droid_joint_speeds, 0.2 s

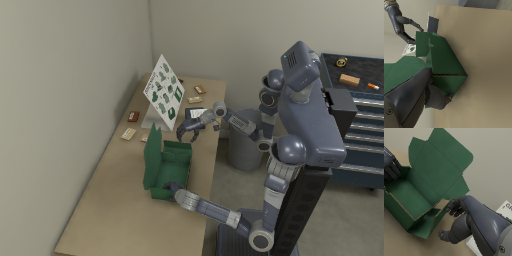R joints 36 2 -32 120 18 -70 -17, 469 -166 124, 27 9 -96, 92 26 28, 48, tips 15 15 124, 21 78 125, 4 77 125, -12 79 122, -27 81 109. L joints 64 27 -80 90 63 -54 -97, 515 125 23, 60 -4 -80, 1 100 -5, 5, tips 11 -39 123, 21 -57 124, 4 -59 124, -12 -60 121, -28 -61 109. Torso joints 598. Base. Camera 350 957 1241, 6 -73 -68, -99 -10 2

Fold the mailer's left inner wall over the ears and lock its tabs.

[0.37, 0.33, 0.37, -0.44, 1.52, -0.34, -1.39, 0.55, 0.000, 0.023, 0.000, 0.000, -0.003, 0.000, 0.000, -0.007, 0.000, 0.000, 0.000, 0.000, 0.000, 0.000, 0.000, 0.00, 0.00, 0.00, 0.00, 0.00, 0.00, 0.00, 0.99, 0.000, 0.000, 0.000, 0.000, 0.000, 0.000, 0.000, 0.000, 0.000, 0.000, 0.000, 0.000, 0.000, 0.000, 0.000, 0.000, 0.000, 0.000, 0.00]
